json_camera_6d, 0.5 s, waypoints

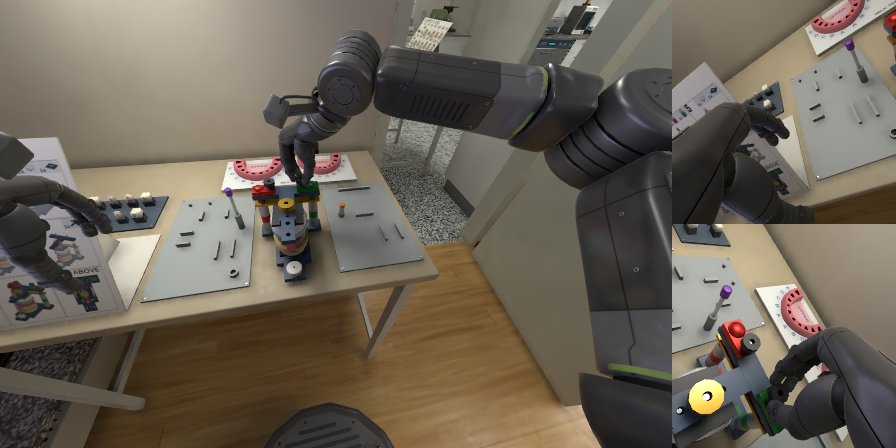R -73 -97 460, -4 70 72, -70 -53 48, 13, tips 14 32 124, 24 60 126, 6 61 125, -10 40 64, -21 39 57. L -312 35 276, -4 69 73, 36 69 -63, 74, tips 15 -2 124, 24 -91 126, 7 -92 125, -10 -40 66, -21 -39 59. Base. Camera 1249, 4 -69 -72
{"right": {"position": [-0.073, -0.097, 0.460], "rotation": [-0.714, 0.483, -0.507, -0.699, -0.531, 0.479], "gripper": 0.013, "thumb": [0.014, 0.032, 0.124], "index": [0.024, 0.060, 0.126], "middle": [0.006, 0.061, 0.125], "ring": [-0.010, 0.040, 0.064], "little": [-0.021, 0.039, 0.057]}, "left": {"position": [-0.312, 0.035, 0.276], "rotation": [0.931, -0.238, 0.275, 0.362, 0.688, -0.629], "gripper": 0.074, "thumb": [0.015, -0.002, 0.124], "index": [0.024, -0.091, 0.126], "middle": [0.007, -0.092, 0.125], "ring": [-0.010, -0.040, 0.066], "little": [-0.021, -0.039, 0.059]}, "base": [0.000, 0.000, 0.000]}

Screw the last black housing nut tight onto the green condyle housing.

{"right": {"position": [-0.075, -0.097, 0.460], "rotation": [-0.950, -0.248, 0.188, 0.309, -0.677, 0.668], "gripper": 0.001, "thumb": [0.017, 0.046, 0.120], "index": [0.022, 0.054, 0.123], "middle": [0.005, 0.055, 0.123], "ring": [-0.010, 0.040, 0.059], "little": [-0.021, 0.039, 0.054]}, "left": {"position": [-0.313, 0.035, 0.277], "rotation": [0.931, -0.237, 0.276, 0.362, 0.688, -0.629], "gripper": 0.075, "thumb": [0.015, -0.002, 0.124], "index": [0.024, -0.091, 0.126], "middle": [0.007, -0.092, 0.125], "ring": [-0.010, -0.040, 0.066], "little": [-0.021, -0.039, 0.059]}, "base": [0.000, 0.000, 0.000]}
